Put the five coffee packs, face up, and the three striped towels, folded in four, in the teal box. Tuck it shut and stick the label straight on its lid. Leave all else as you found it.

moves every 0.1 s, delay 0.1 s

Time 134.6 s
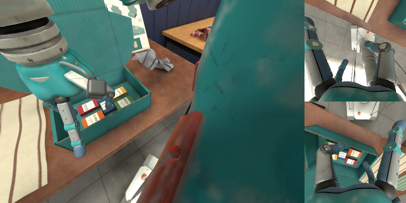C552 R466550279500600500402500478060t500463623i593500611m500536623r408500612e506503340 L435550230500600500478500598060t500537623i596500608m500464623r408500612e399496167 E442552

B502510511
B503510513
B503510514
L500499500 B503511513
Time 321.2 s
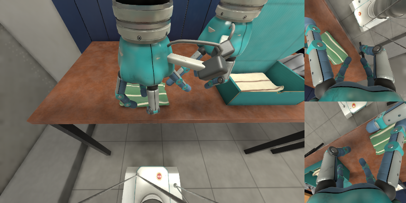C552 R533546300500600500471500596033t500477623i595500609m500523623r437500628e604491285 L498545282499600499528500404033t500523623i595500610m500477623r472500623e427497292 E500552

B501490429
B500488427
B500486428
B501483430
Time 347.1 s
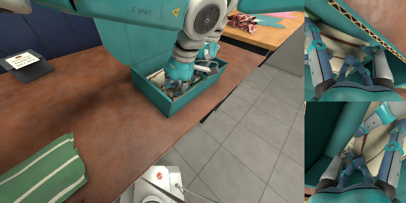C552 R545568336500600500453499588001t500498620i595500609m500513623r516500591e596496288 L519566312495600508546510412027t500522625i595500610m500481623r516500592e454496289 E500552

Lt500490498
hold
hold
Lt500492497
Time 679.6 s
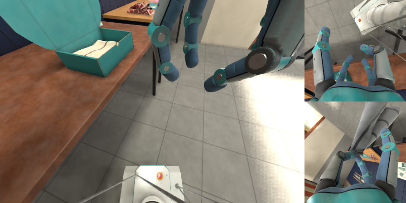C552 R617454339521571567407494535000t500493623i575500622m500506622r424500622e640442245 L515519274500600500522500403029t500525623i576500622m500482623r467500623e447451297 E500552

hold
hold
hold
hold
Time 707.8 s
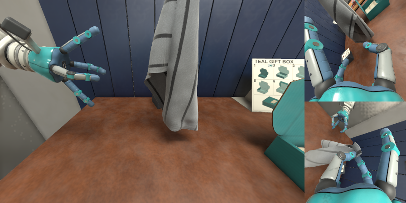C528 R521463319416547527516473595000t500495622i575500622m500505622r424500622e625443263 L466520316594529515515503401053t500533623i596500608m500467623r404500608e377455272 E500528

L509521493506505498500
L510521494506505497500
L511521495506505497500
L512521495506504497500
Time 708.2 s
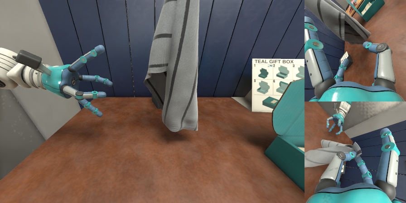C528 R521463319416547527516473595000t500495622i575500622m500505622r424500622e625443263 L470529314597524510507511401053t500533623i596500608m500467623r404500608e379466276 E500528

L513521496507504497500
L514520496507504496500
L515519497507504495500
L517518497508504494500
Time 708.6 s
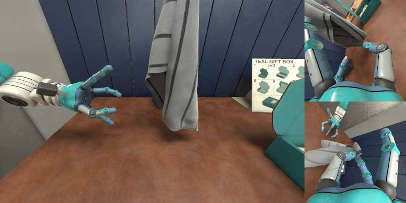C528 R521463319416547527516473595000t500495622i575500622m500505622r424500622e625443263 L476539312598518506502521402053t500533623i596500608m500467623r404500608e383478280 E500528

L518518497508504494500
L519516498507503495500
L520514499506503496500
L521511499
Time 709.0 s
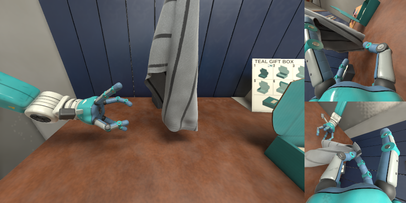C528 R521463319416547527516473595000t500495622i575500622m500505622r424500622e625443263 L484547311600509501498532405053t500533623i596500608m500467623r404500608e390490283 E500528

L523508499501500499500
L521505499501500499500
L518503499
L514501500e511502505
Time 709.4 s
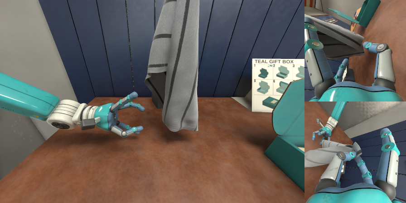C528 R521463319416547527516473595000t500495622i575500622m500505622r424500622e625443263 L493550311600507500498534406053t500533623i596500608m500467623r404500608e396496285 E500528

L510500500
hold
hold
hold
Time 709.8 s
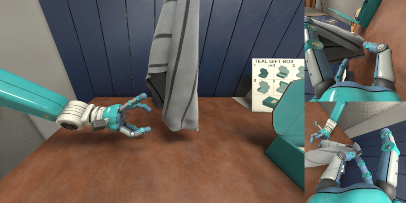C528 R521463319416547527516473595000t500495622i575500622m500505622r424500622e625443263 L497551311600507500498534406053t500533623i596500608m500467623r404500608e398496286 E500528

hold
hold
hold
hold
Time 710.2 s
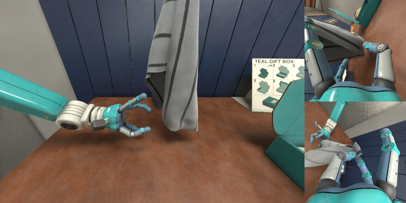C528 R521463319416547527516473595000t500495622i575500622m500505622r424500622e625443263 L497551311600507500498534406053t500533623i596500608m500467623r404500608e398496286 E500528

hold
hold
hold
hold
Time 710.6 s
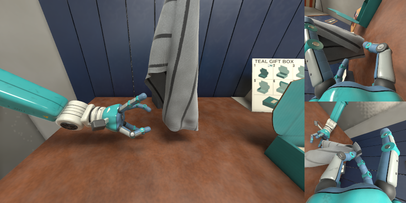C528 R521463319416547527516473595000t500495622i575500622m500505622r424500622e625443263 L497551311600507500498534406053t500533623i596500608m500467623r404500608e398496286 E500528

hold
hold
hold
hold
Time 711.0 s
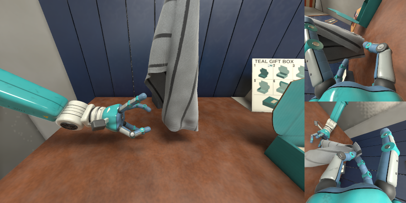C528 R521463319416547527515473595000t500495622i575500622m500505622r424500622e625443263 L497551311600507500498534406053t500533623i596500608m500467623r404500608e398496286 E500528

hold
L501499500500502500500
L502499502499504501500
L503499504498505500500
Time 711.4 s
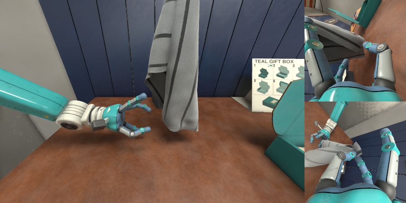C528 R521463319416547527515473595000t500495622i575500622m500505622r424500622e625443263 L497551312600507498496534406053t500533623i596500608m500467623r404500608e400495287 E500528

L504499504498507500500
L505499504497509500500
L507499506497509500500
L510500505498508501500
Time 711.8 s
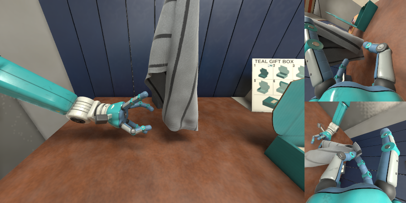C528 R521463319416547527516473595000t500495622i575500622m500505622r424500622e625443263 L499551314599507486485530406053t500533623i596500608m500467623r404500608e408494290 E500528

L512499504498507500500
L514500501499504500500
L515500498
L514500497500500500500
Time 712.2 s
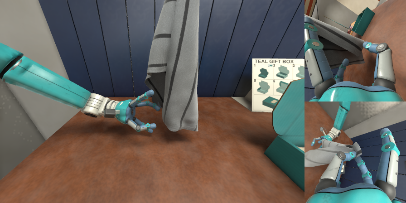C528 R521463319416547527516473595000t500495622i575500622m500505622r424500622e625443263 L505552315597507478477528407053t500533623i596500608m500467623r404500608e416496292 E500528

L513500497
L513500496
L511499496
L507499496
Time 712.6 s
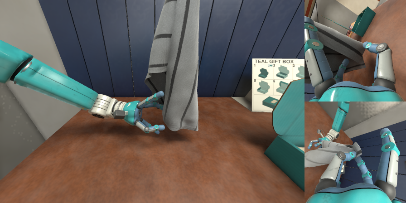C528 R521463319416547527516473595000t500495622i575500622m500505622r424500622e625443263 L510552314597507478477527407053t500533623i596500608m500467623r404500608e419497292 E500528

L505499496
hold
L501498499
hold
